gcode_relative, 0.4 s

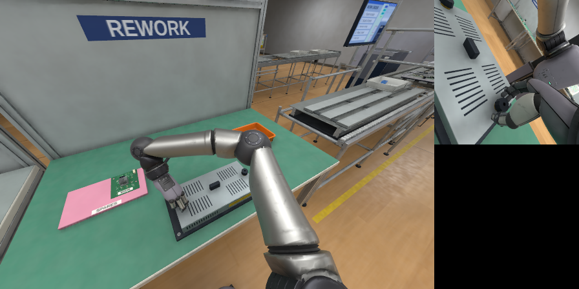R 403 -46 865, 0 0 -100, -95 -30 0, 33, tips 13 16 104, 20 62 105, 5 62 105, -8 34 55. Base. Camera 126 -41 1306, 68 -36 -63, -47 -88 0

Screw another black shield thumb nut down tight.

G91 G1 X-0.2 Y-0.3 Z0.3 A0.1 B0.2 C-9.4 S17.7
M100 (thumb) 0.0 10.3 -1.7
M100 (index) -0.7 -7.1 -0.6
M100 (middle) 0.0 -6.0 -0.5
